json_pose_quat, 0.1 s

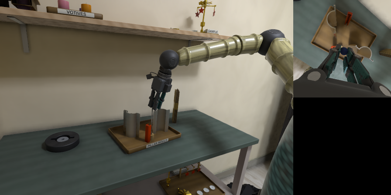R 684 -250 201, 26 0 -96, -3 -100 -1, 19. Base. Camera 205 369 453, 63 -73 -27, -74 -67 5
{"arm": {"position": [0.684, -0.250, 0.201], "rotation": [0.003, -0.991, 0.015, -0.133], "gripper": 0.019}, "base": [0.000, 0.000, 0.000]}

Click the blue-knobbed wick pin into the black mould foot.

{"arm": {"position": [0.686, -0.246, 0.221], "rotation": [0.002, -0.991, 0.015, -0.133], "gripper": 0.009}}
